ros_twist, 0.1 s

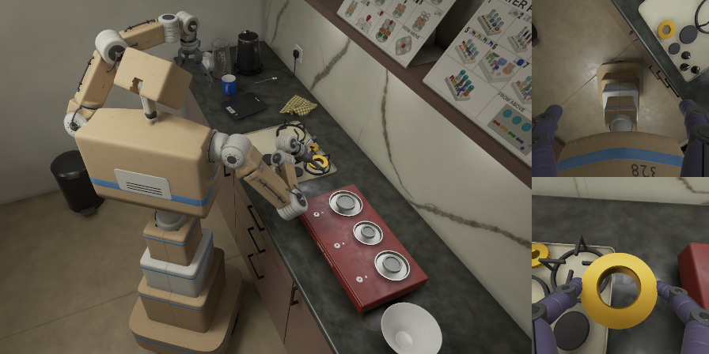R 369 -543 131, 45 -54 -71, -78 -63 -1, 75, tips 0 -48 146, 0 44 146. L 347 -14 455, 0 0 -100, 0 -100 0, 126, tips 0 75 146, 0 -74 147. Base. Camera -925 -585 1333, 68 14 -72, 23 -97 3

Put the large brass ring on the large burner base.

right_twist: {linear: {x: -0.166, y: -0.160, z: 0.024}, angular: {x: 0.01, y: 0.04, z: -0.49}}
right_gripper: {position: 0.060}
right_thumb: {thumb_x: 0.000, thumb_y: 0.000, thumb_z: 0.000}
right_index: {index_x: 0.000, index_y: 0.000, index_z: 0.000}
left_twist: {linear: {x: 0.000, y: 0.000, z: 0.000}, angular: {x: 0.00, y: 0.00, z: 0.00}}
left_gripper: {position: 0.126}
left_thumb: {thumb_x: 0.000, thumb_y: 0.000, thumb_z: 0.000}
left_index: {index_x: 0.000, index_y: 0.000, index_z: 0.000}
cmd_vel: {linear: {x: 0.000, y: 0.000}, angular: {z: 0.00}}
